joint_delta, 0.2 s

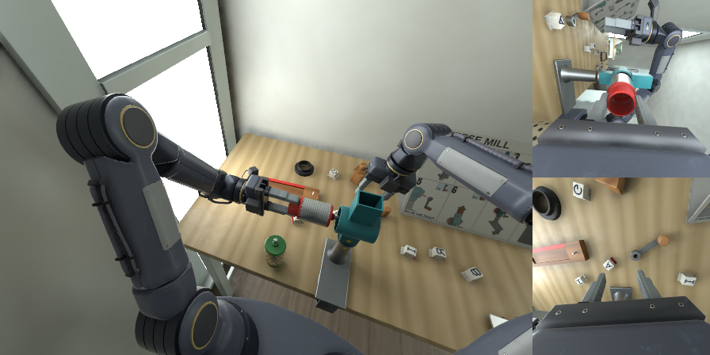R joints 17 40 45 82 -37 75 35, 521 -126 1014, 0 20 -98, -3 -98 -20, 56. L joints 7 26 -11 122 69 85 -60, 366 73 1068, 1 -100 0, 0 0 100, 46. Torso joints 508. Base. Camera 47 28 1521, 63 23 -74, 35 -94 0

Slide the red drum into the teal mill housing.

R464521457503427516479500 L500500500500501500500490 B500500500
